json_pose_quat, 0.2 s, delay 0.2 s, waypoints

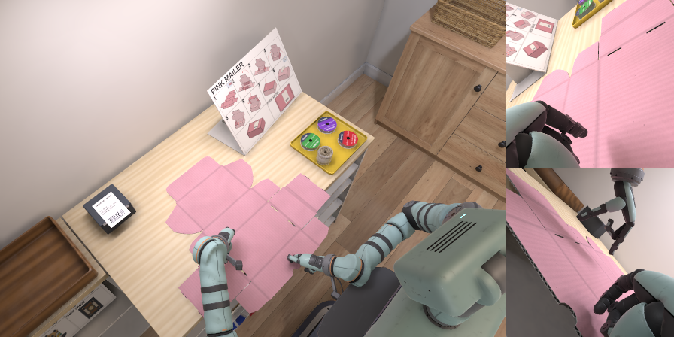R 333 -12 -3, 35 12 -93, 88 31 37, 28, tips 13 11 90, 13 68 91, 5 37 62. L 524 105 50, -3 1 -100, -53 85 3, 60, tips 13 11 103, 13 -87 104, 6 -36 63. Base. Camera 179 330 1131, 39 -38 -84, -72 -69 -2
{"right": {"position": [0.333, -0.012, -0.003], "rotation": [0.109, 0.569, 0.801, 0.150], "gripper": 0.028, "thumb": [0.013, 0.011, 0.090], "index": [0.013, 0.068, 0.091], "middle": [0.005, 0.037, 0.062]}, "left": {"position": [0.524, 0.105, 0.050], "rotation": [0.015, 0.274, -0.962, -0.010], "gripper": 0.060, "thumb": [0.013, 0.011, 0.103], "index": [0.013, -0.087, 0.104], "middle": [0.006, -0.036, 0.063]}, "base": [0.000, 0.000, 0.000]}

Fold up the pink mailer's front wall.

{"right": {"position": [0.353, -0.011, -0.009], "rotation": [0.105, 0.572, 0.800, 0.146], "middle": [0.005, 0.036, 0.062]}, "left": {"position": [0.523, 0.074, 0.044], "rotation": [0.007, 0.131, -0.991, 0.000], "gripper": 0.061, "thumb": [0.013, 0.010, 0.103], "index": [0.012, -0.090, 0.104], "middle": [0.005, -0.037, 0.063]}}
